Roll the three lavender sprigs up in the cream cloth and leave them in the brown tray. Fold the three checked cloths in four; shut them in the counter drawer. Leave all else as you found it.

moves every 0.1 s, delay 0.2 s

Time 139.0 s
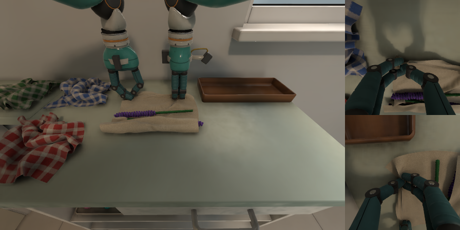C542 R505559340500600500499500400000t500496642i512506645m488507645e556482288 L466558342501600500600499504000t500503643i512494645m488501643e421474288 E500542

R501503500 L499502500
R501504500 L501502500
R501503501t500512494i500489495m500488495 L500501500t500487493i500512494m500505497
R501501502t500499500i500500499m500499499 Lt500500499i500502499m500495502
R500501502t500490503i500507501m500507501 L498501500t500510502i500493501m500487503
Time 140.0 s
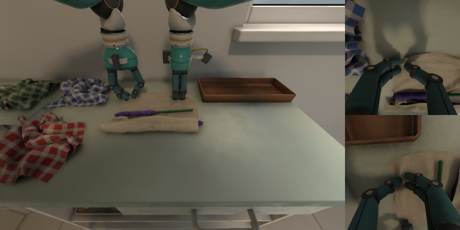C542 R505559342500600501499501400012t500484645i512514646m488514646e555482288 L465558343500600500600500504009t500514645i512487646m488489646e421474288 E500542

R499502504t500489500i500511500m500513500 L497502500t500512501i500488501m500487501
R499502502t500492500i500509500m500511500 L498502499t500510501i500490501m500489501
Rt500495500i500508500 L499502499m500490501
R500501500t500503500 Lt500503500i500496500m500498500
Rt500505500i500502501m500502501 L500502500t500491498i500507499m500508498
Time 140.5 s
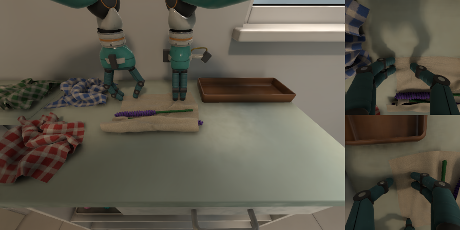C542 R505559344500600500499500400039t500471646i512526646m488528646e553482288 L464558343500600500600500504032t500525645i512476646m488477647e420474288 E500542

Rt500505500i500500501m500499501 Lt500481494i500515496m500517495
Ri500499501m500498501 Lt500473489i500522493m500523492
Ri500498501m500496501 Lt500479491m500518494
Ri500497500m500496500 Lt500490497i500509498m500509498
R499500500t500498500i500499500 L501497500500499500500t500499501i500502501m500502501
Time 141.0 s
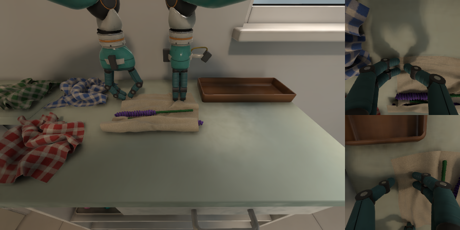C542 R505559343500600500499500400036t500475646i512528647m488529647e553482288 L464558342500600500600500504000t500506639i512490642m488492641e420474288 E500542

R499496500i500499500 L501493499500496500500t500508505i500494503m500493503
R499491499t500497500i500501500m500501500 L500490499500493500500t500519506i500485504m500484504
R500489498 L500490499500491500500t500522506i500482504m500481504
R500490497t500497500i500502500m500502500 L501491498500490500500t500516504i500487503m500486503
R500493497e503492502 L502493497499490501500t500510502i500491502m500490502
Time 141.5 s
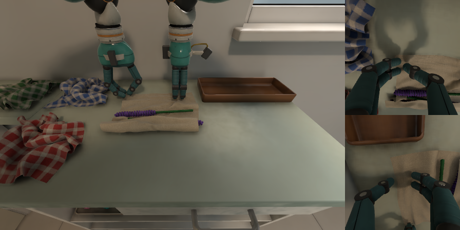C542 R505556343500600501499501400036t500473646i512527647m488526647e554481288 L464555342500600500599500511010t500513642i512486644m488487644e419472288 E500542

R500495497499500500500t500497500i500502500m500503500e502493501 L502495497499489501500t500506501i500494501m500493501
R500495495 L502496495499488501500
R500496493t500497500i500503500m500503500 L501497493499487501500t500504500i500496500m500496500
R500495492499500500500 L502495493499486501500i500497500
R499496491498500500500t500497500i500503500m500503500 L503495492499486501500t500503500i500496500m500497500e500492501
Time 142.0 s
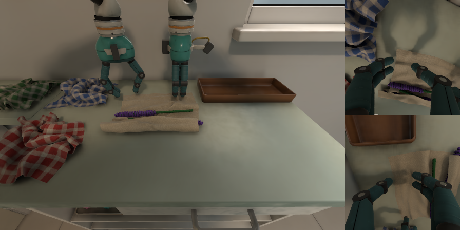C542 R505553341500600500499500400042t500470646i512529647m488529647e556478289 L465552340499600499595501532038t500528645i512473647m488473647e418470288 E500542

R499497490497500500500 L504496491498485501500
R500496489t500497500i500503500m500503500 L504497490498484501500t500503500i500497500m500497500
R500496488498500500500 L504497489498484501500
R499497487497500500500t500497500i500503500m500503500 L504496488498484502500t500504500i500497500m500497500
R499498486497500500500 L504496488498483502500
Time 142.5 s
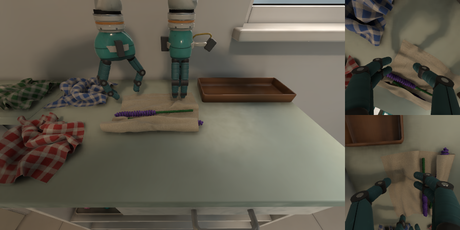C542 R505550336500600497499497400049t500466646i512532647m488533647e560476289 L467549335498600496582504557046t500532645i512469647m488469647e418466288 E500542

R499497486497500500500t500497500i500503500m500503500 L504497488498483501500t500503500i500497500m500496500
R499497487497500500500 L504498488497483501500t500502500m500497500
R500498487497500500500t500497500i500503500m500503500 L504497488497484502500t500503500i500497500m500496500
R500498486497500500500 L505497487497484502500i500497500
R499498486497500500500t500498500i500503500m500503500 L505498487498484501500t500503500i500496500m500497500
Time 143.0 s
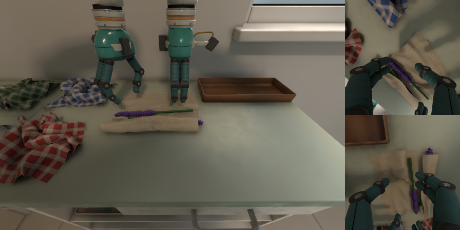C542 R504548328500600492499492400056t500463646i512536647m488536647e563476289 L469547328497600491559509580053t500536645i512466647m488465647e417465288 E500542

R499498486497500500500t500498500 L504498488498484501500
R499498486497500500500t500497500i500503500m500503500 L504498489498485502500t500503500i500497500m500497500
R500498487 L505498489497486502500
R500498488498500500500t500497500i500503500m500503500 L504499488497487501500t500503500i500497500m500497500
R499499488497500500500 L504499489498487501500
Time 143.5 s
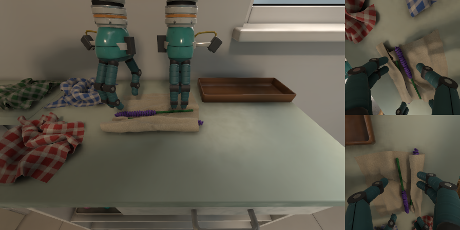C542 R504547320500599487499487401062t500460646i512539647m488539647e567476289 L471546322497599486533514593060t500539645i512462647m488462647e416463287 E500542

R499499489497500500500t500497500i500503500m500503500 L503499490498488501500t500503500i500496500m500497500
R500500490498500500500e503497500 L503499491498490501500t500503500
R500500491498500500500t500497500i500503500m500503500 L502500492498491501500t500504500i500497500m500496500
R499499493 L502500493499492501500i500498500m500497500
R499500495499500500500 L501500495499494501500
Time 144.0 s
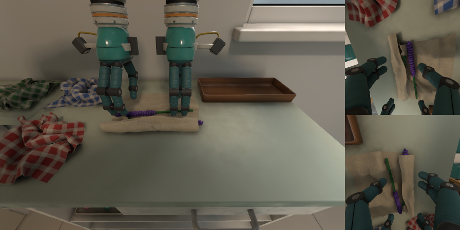C542 R504547314500598483499483402069t500456646i512542647m488542647e569476289 L473545316499598482512518598068t500543645i512458647m488458647e416463287 E500542

hold
hold
R500500500
hold
R500502500i500501500 L501502500i500499500
R500506501 L501506500
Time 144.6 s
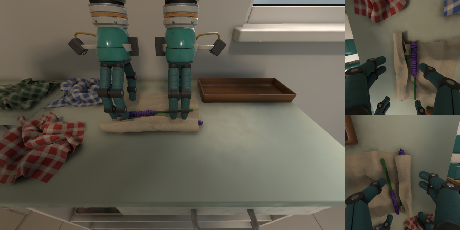C542 R503547312500598481499481402072t500455646i512544647m488544647e569476289 L474545314500598481505519598072t500545645i512457647m488456647e415462287 E500542

R500510502t500499500m500501500 L502510500500499500500m500499500
R500512503i500501500 L502513500
R500513502m500502500 L502514500501498500500t500501500i500499500
R500514502t500499500i500501500 L502513499
R500512502t500498500i500502500 L502511499500499500500
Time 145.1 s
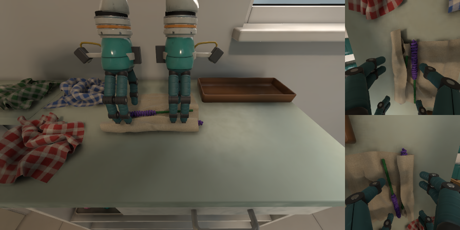C542 R503551313500598481499481402073t500454646i512544647m488544647e568478289 L474550314500598481503519598072t500545645i512456647m488456647e416465287 E500542

R500510501 L502509500
R501507499t500502500i500499500m500499500 L501507500t500497500i500502500m500502500
R500504495t500506500i500495500m500496500 L500504498t500493500i500505500m500504500
R500501493t500505500i500496500m500495500 L500502497t500498500i500501500m500501500
R500501493499500500500t500504500i500495500 Lt500495500i500504500m500504500
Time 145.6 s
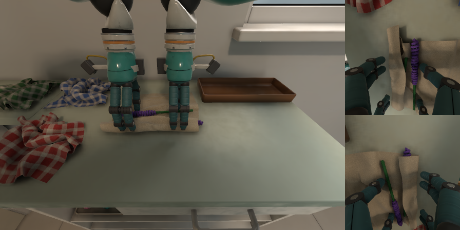C542 R504556313500598481499481402075t500454646i512545647m488545647e567481288 L475555314500598481502519598072t500545645i512456647m488456647e418468288 E500542

R500502495497500500500t500504500i500495500m500495500 L500502499499499500500t500499500i500501500m500501500
R500502497496500500500t500504500m500495500 L500503500498499500500t500495500i500504500m500504500
Ri500498500m500498500 L500502500498500500500t500501500i500501500m500501500
Rt500506499i500496499m500495499
R500501500t500502500i500498500m500499500
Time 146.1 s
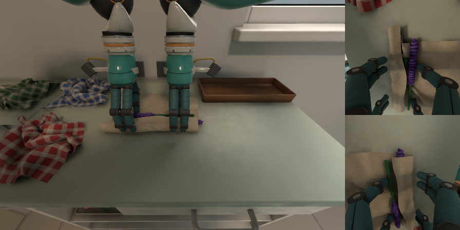C542 R504557311500598478499478402061t500460646i512539647m488538647e567482288 L475556313500598480501520598062t500539645i512460647m488460647e418469288 E500542

Rt500501500i500499500
Rt500498500 Lt500502501
hold
R500501501499500500500t500502500i500498500m500498500 L500501501499500500500t500498501i500502500m500502500
R500501502498500500500t500506499i500496499m500495499 L500502501498500500500t500495500i500504500m500504500
R500501502497500500500t500501500i500499500m500499500 L500502502496500500500t500499500i500501500m500501500
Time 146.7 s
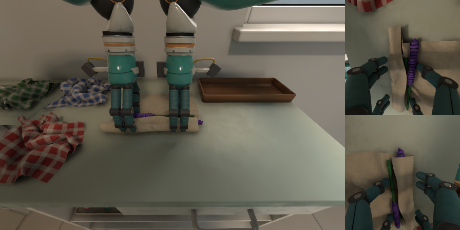C542 R504557311500597478499478403057t500463645i512537647m488537647e567483288 L475556313500598479501521598062t500540646i512460647m488460647e418469288 E500542

R500501502496500500500t500504500i500496500m500497500 L500502503495500500500t500496499i500504499m500504499
R500500503496500500500t500502501m500497500 L500502503495500500500t500497500i500503500m500503500
R500501504495500500500i500498500m500498500 L500502504495500500500i500505500m500505500
R500501504494500500500t500504500i500496500m500495500 L499502505494501501500t500496501i500505500m500505500
R500501504494500500500t500499500i500499500m500499500 L499502505493501501500t500498501i500505500m500505500
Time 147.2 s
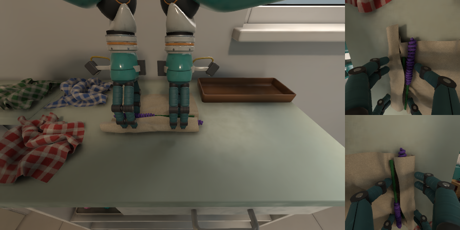C542 R503557312500596472499472404047t500469645i512533647m488533647e565483288 L475556315500596473501527596052t500533645i512465646m488464646e420471288 E500542

R500502504494500500500t500502500i500497500m500497500 L499502505493500500500t500497501i500505500m500505500
R500502504494500500500t500501501i500497500m500497500 L500502504494500500500i500505500m500505500
R501502505494500500500t500503501i500495500m500495500 L500502504494500500500t500498501i500505500m500505500
R500501504494500500500i500495500m500495500 L500502504494500500500i500505500m500505500
R500501503494500500500t500502501i500495500m500495500 L500502505494500500500t500498500i500502500m500502500
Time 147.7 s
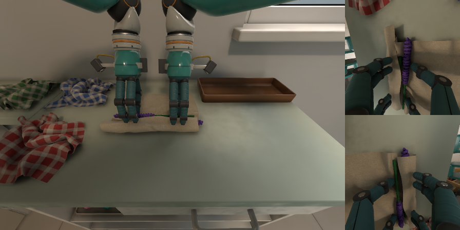C542 R503557314499592462499462408037t500475644i512529647m488529647e559485288 L475556317499593463501537593037t500526645i512472646m488471647e426474289 E500542

R500501503495500500500i500495500m500495500 L500502504495500500500t500496499i500504499m500504499
R500501503496500500500t500502501i500495500m500495500 L500502503496500500500t500499501i500503500m500503500
R500501502497500500500i500495500m500495500 L500501502497500500500t500499501i500504500m500505500
R500501501498500500500t500499501i500499500m500499500 L500500501498500500500i500504501
Rt500503499i500496499m500497499 Lt500501501i500500501m500500501
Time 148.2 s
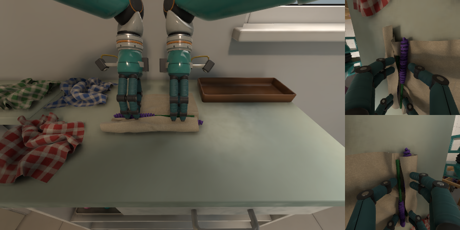C542 R504557316499588453499453412025t500480645i512522647m488522647e551486287 L475556319500589454501546589026t500520644i512477646m488476646e433478290 E500542

Rt500504499i500496499m500496499 Lt500497499i500503499m500502499
Lt500501501i500502500m500502500
Lt500498500i500503499m500503499
Rt500502500i500497500m500497500 Lt500497499i500504499m500504499
Lt500502500i500501500m500501500
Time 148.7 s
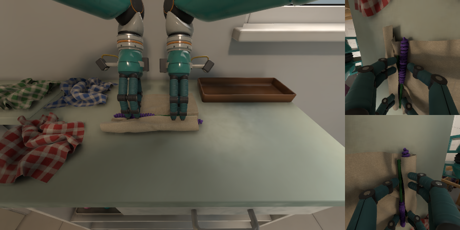C542 R503557316499588452499452412017t500484644i512519646m488519646e549486287 L475556319500589453501547589022t500519645i512480646m488480646e434478290 E500542

Rt500500501i500499500m500499500 Lt500502501i500500501
Rm500498500 Lm500499501
Ri500499500m500499500
hold
Lt500502500
R500498501501500500500t500499500i500499500m500499500
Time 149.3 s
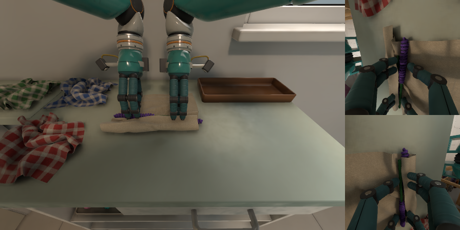C542 R503557316499588452499452412016t500485645i512518646m488518646e549486287 L475556319500589454501546589021t500519645i512481647m488481646e434478290 E500542

R500494501503500500500t500497500i500500501m500499500 L500501501
R501489501506499500500t500494500i500503500m500503500 L500501501
R501487500507498500500t500496500i500501500m500501500 Lt500503501
R501488500507498501500t500494501i500504500m500504500e520487504 L500502499
R501491500508498501500m500503500
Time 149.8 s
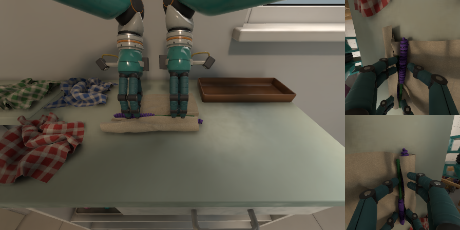C542 R504554316500590456499456410018t500482645i512518647m488518646e553484288 L475556319500589453501546589021t500519645i512481647m488481647e435478290 E500542

R502495499507498501500 Lt500503502
R505498498507497501500i500502500m500502500
R508500498507495501500 Lt500504502
R511500497507494502500
R513500496507493502500
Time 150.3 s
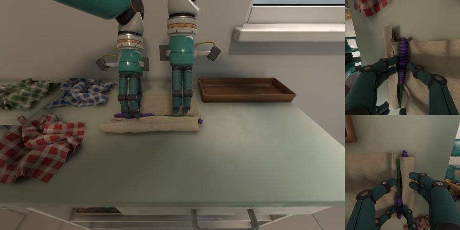C542 R505551316500595470504470405028t500477646i512522647m488522646e563479289 L475556319500589454501546589021t500519645i512481647m488481647e435478290 E500542

R515499496507492502500 Lt500505502
R516500496507491501500
R517501496507491501500 Lt500506502
R515501495506492501500
R513500496506492501500t500499500m500501500 Lt500506501
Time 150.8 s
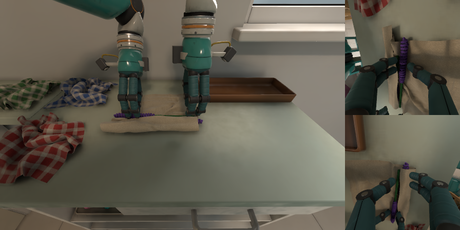C542 R512550314500599483519483403028t500477646i512522647m488522646e576477288 L475556319500589454501546589021t500519645i512481647m488481647e435478290 E500542

R510500497505493501500
R507501498505495501500 Lt500507501
R504502498504496500500
R501504498503496500500 L500502500
R500507499503497500500
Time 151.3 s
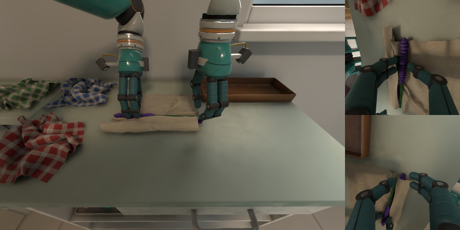C542 R519551312500600494532495405030t500476646i512522647m488523646e586476285 L475556319500589454501546589021t500519645i512481647m488481647e435478290 E500542

R500509500502498500500 Lt500507502
R500509500502498500500
R500508500502498500500
R500505500
hold
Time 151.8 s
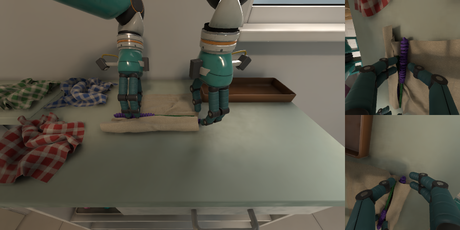C542 R519555312500600499537499407030t500476646i512522647m488523646e587478285 L475556319500589454501546589022t500520645i512481647m488481647e435478290 E500542

R500501500 Lt500507503
hold
hold
R500502501t500501500m500499500
R500504501i500499500m500499500
R501505500
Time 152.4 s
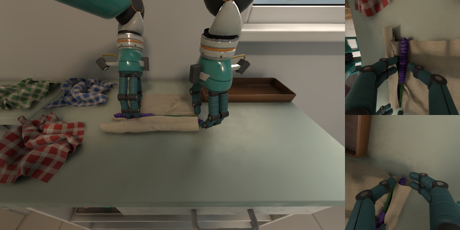C542 R519556312500600500538500407030t500476646i512522647m488523646e587478284 L475556319500589454501546589022t500520646i512481647m488481647e435478290 E500542

R501505500t500501500
R500504500t500504498i500497499m500498499 Lt500508502
R500503500t500501500i500499500m500499500
hold
hold
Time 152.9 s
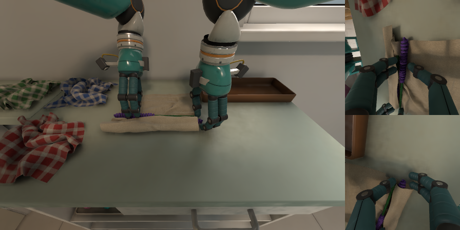C542 R519558311500600500538500407026t500478645i512521646m488522646e587480284 L475556319500589454501546589022t500520646i512481647m488481647e435478290 E500542

Rt500503500i500497500m500497500
Rt500503499i500498499m500499499 Lt500508501
Rt500506498i500495499m500496499
Rt500501500i500499500m500500501
Rt500503500i500498500m500498500
Rt500499501i500501501m500499501
Rt500501500i500499500m500498500
Rt500502500i500498500m500498500
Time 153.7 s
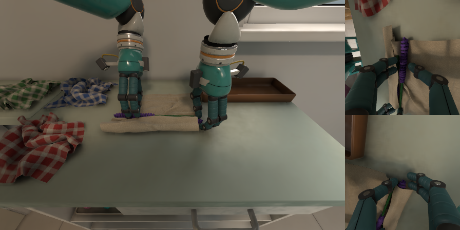C542 R520558311500600500538500407018t500483645i512517646m488519646e587480284 L475556319500589454501546589023t500521645i512481647m488481647e435478290 E500542

Rt500501500i500499500m500499500 Lt500507502
Rt500505499i500496499m500497499
Rt500500501i500499500m500499500
Rt500503499i500497499m500497499
Rt500502501i500497501m500496501 Lt500506503
hold
Rt500499500i500501500m500501500
Rt500502499i500500499m500499499 Lt500506502
